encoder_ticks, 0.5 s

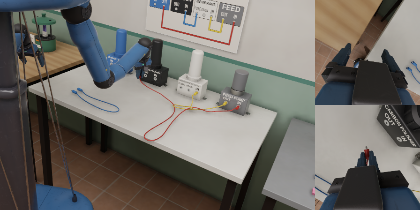R joints 28 20 95 15 -100 -56, 562 -409 891, 34 11 -93, 52 -85 9, 13. L joints -5 -1 125 0 -98 4, 489 179 909, 42 -4 -91, -2 -100 3, 94. Torso joints 666. Base. Camera -1056 -620 1593, 88 5 -48, 11 -99 10
2369,2273,3127,2220,916,1408,13,1990,2035,3465,2047,930,2095,94,666,0,0,2048

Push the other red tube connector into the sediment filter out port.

2164,2253,3145,2074,1005,1869,0,1990,2035,3465,2048,931,2095,94,666,0,0,2048
